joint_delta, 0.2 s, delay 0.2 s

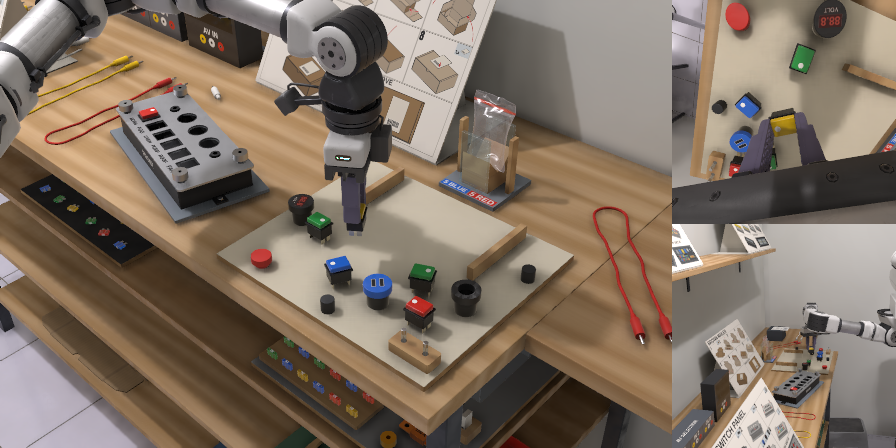R joints -25 103 90 112 78 86 -25, 635 -236 98, 0 1 -100, 87 49 1, 26. Torso joints 633. Base. Camera -36 -823 736, 59 54 -60, 66 -75 -4

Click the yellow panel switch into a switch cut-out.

R305535475574458490267474 B500500500
